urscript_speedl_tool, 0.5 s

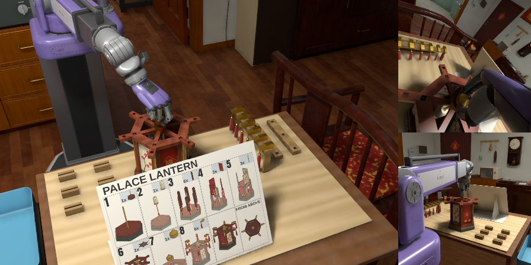R -122 768 993, -1 100 1, 85 1 -53, 23, tips 14 27 121, 23 65 122, 6 65 123, -8 30 73, -16 31 64. Base. Camera 1803, 0 64 77, 100 1 0

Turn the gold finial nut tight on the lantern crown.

speedl(in_tool([-0.004, 0.001, 0.001, -0.01, 0.01, 2.06]), a=5)
rq_move(233)
set_thumb([0.002, 0.002, -0.001])
set_index([0.000, 0.000, 0.000])
set_middle([0.000, -0.003, -0.001])
set_ring([0.001, -0.003, -0.010])
set_little([-0.001, -0.001, -0.008])
set_base([0.000, 0.000, 0.000])
